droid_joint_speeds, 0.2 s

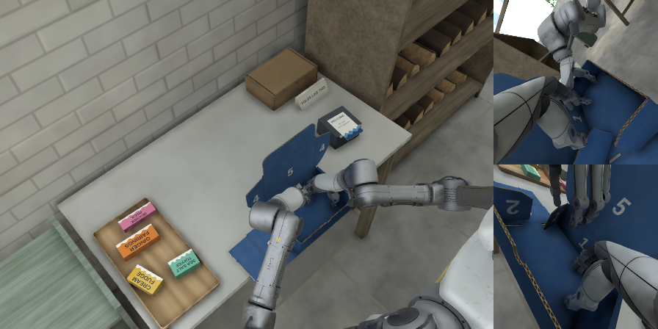R joints 26 23 -43 117 17 -84 34, 571 -62 818, 1 0 -100, 90 44 1, 57, tips 13 14 134, 25 87 135, 7 87 135, -12 87 132. L joints 38 43 -40 117 72 -57 -39, 594 61 896, 33 -22 -92, 9 98 -20, 59, tips 12 -9 134, 25 -85 136, 6 -85 136, -11 -86 131. Torso joints 706. Base. Camera 81 634 2173, 46 -37 -81, -67 -74 -4

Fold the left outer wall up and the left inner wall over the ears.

[0.00, 0.00, 0.00, 0.00, 0.00, 0.00, 0.00, 0.60, 0.000, 0.005, 0.001, 0.000, 0.000, 0.000, 0.000, 0.000, 0.000, 0.000, 0.000, 0.000, -0.45, 0.18, 0.45, 0.42, -0.24, 0.19, 1.15, 0.29, -0.003, 0.007, 0.004, 0.000, -0.033, 0.000, 0.000, -0.033, 0.001, 0.000, -0.035, 0.000, -0.001, 0.000, 0.000, 0.00]
